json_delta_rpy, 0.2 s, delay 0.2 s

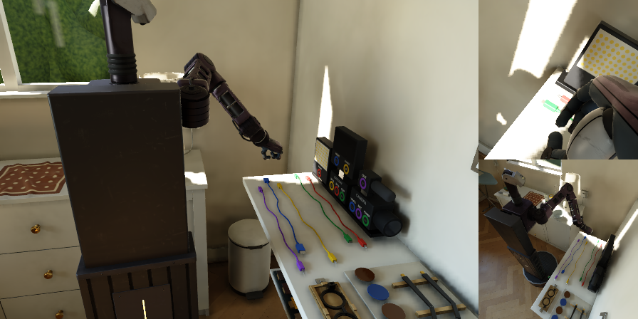R 320 -491 96, 27 -7 -96, -2 -100 7, 1, tips 15 30 89, 15 50 90, 5 36 62, -8 34 55, -18 33 49. Base. Camera -788 -73 592, 89 -23 -39, -25 -97 1

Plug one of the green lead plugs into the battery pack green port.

{"arm": {"position": {"x": -5.3, "y": -33.1, "z": -15.7}, "rotation": {"roll": 0.1, "pitch": -3.5, "yaw": 0.1}, "grip": 0.06, "thumb": {"thumb_x": -0.9, "thumb_y": -2.1, "thumb_z": 1.4}, "index": {"index_x": -0.2, "index_y": 2.2, "index_z": 1.3}, "middle": {"middle_x": 0.1, "middle_y": -0.2, "middle_z": 1.1}}}
